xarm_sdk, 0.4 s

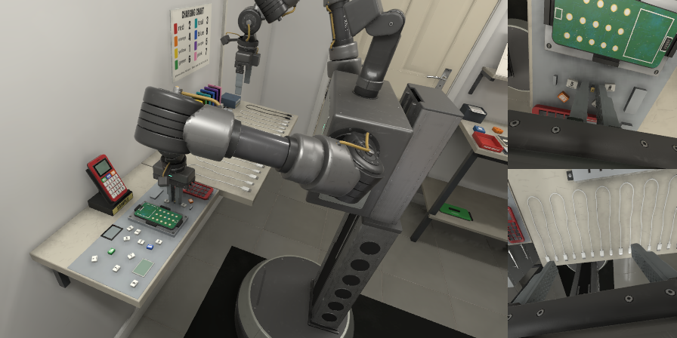R 422 -179 276, 0 0 -100, 0 -100 0, 110. L 511 187 19, -1 1 -100, 100 -10 -1, 13. Base. Camera 208 790 645, 10 -80 -59, -97 -22 14
right.set_servo_cartesian([421.7, -178.8, 276.5, -180.0, 0.0, 0.0])
right.set_gripper_position(850)
left.set_servo_cartesian([510.6, 186.6, 19.2, -179.7, -0.3, 84.4])
left.set_gripper_position(97)
base.move(0.0, 0.0, 0.0)

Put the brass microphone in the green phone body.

right.set_servo_cartesian([421.6, -178.6, 276.5, -180.0, 0.0, 0.0])
left.set_servo_cartesian([510.7, 186.6, 18.9, -179.7, -0.3, 84.4])
left.set_gripper_position(73)
base.move(0.1, 0.0, 0.0)
